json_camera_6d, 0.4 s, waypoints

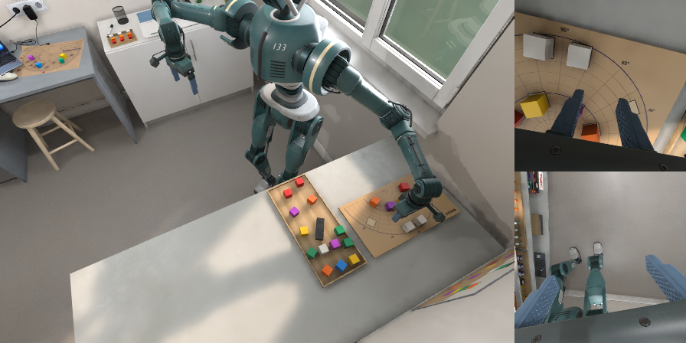R -285 -348 1072, 3 55 83, -71 -57 40, 110. L 542 168 1015, 4 56 83, -91 37 -21, 42. Base. Camera 1050, -3 -55 -83
{"right": {"position": [-0.285, -0.348, 1.072], "rotation": [-0.699, 0.610, -0.375, -0.715, -0.571, 0.404], "gripper": 0.110}, "left": {"position": [0.542, 0.168, 1.015], "rotation": [0.422, 0.745, -0.517, -0.906, 0.369, -0.207], "gripper": 0.042}, "base": [0.000, 0.000, 0.000]}

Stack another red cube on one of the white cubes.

{"right": {"position": [-0.285, -0.348, 1.072], "rotation": [-0.699, 0.609, -0.375, -0.715, -0.570, 0.405], "gripper": 0.110}, "left": {"position": [0.398, 0.128, 1.043], "rotation": [0.405, 0.754, -0.517, -0.914, 0.354, -0.200], "gripper": 0.042}, "base": [0.000, 0.000, 0.000]}
